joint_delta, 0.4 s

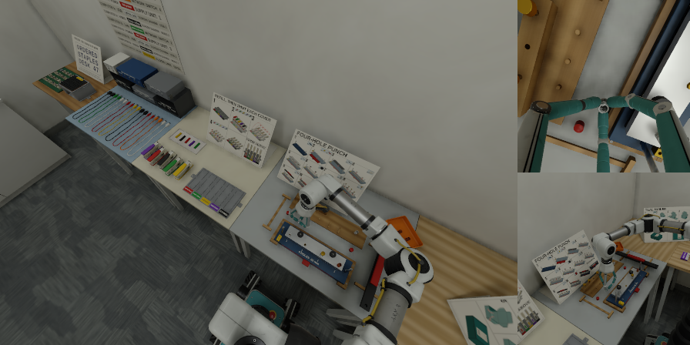R joints 83 18 -87 90 -101 89 79, 493 55 47, 0 0 -100, -99 13 0, 10, tips 0 -11 200, 10 6 199, -11 5 200. Torso joints 313. Base. Camera 93 33 1044, 45 29 -85, 54 -84 0

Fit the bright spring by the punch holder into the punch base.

R524535534573529545732490t500506498i493495497m508495496 B500500500
